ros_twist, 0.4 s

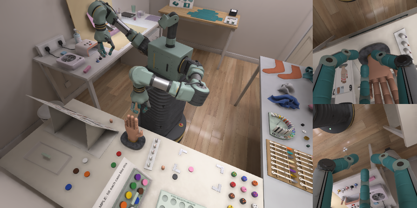R 375 -252 322, 0 1 -100, 74 -67 -1, 28, tips 0 -22 147, 19 11 147, -19 11 146. L 487 148 181, 0 0 -100, -40 92 0, 28, tips 0 22 147, 19 -11 147, -19 -11 147. Base. Camera 891 552 844, -55 -40 -73, -63 77 6

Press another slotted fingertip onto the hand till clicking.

right_twist: {linear: {x: 0.000, y: 0.002, z: 0.000}, angular: {x: 0.00, y: 0.00, z: 0.00}}
right_gripper: {position: 0.028}
right_thumb: {thumb_x: 0.000, thumb_y: 0.000, thumb_z: 0.000}
right_index: {index_x: 0.000, index_y: 0.000, index_z: 0.000}
right_middle: {middle_x: 0.000, middle_y: 0.000, middle_z: 0.000}
left_twist: {linear: {x: 0.028, y: 0.220, z: -0.053}, angular: {x: 0.00, y: 0.01, z: 0.86}}
left_gripper: {position: 0.028}
left_thumb: {thumb_x: 0.000, thumb_y: 0.000, thumb_z: 0.000}
left_index: {index_x: 0.000, index_y: 0.000, index_z: 0.000}
left_middle: {middle_x: 0.000, middle_y: 0.000, middle_z: 0.000}
cmd_vel: {linear: {x: 0.000, y: 0.000}, angular: {z: 0.000}}
